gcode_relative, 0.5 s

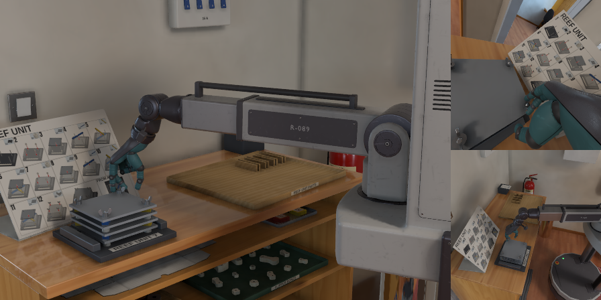R 761 6 116, -15 -8 -99, 97 20 -16, 40, tips 15 27 122, 23 95 122, 6 68 123, -9 31 78, -19 32 70. Base. Camera -170 1301 627, 43 -87 -25, -90 -44 -1

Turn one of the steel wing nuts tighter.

G91 G1 X2.3 Y18.6 Z0.2 A7.2 B1.3 C-36.9 S39.8
M100 (index) 0.6 -1.1 0.0
M100 (middle) -0.2 -1.1 0.0
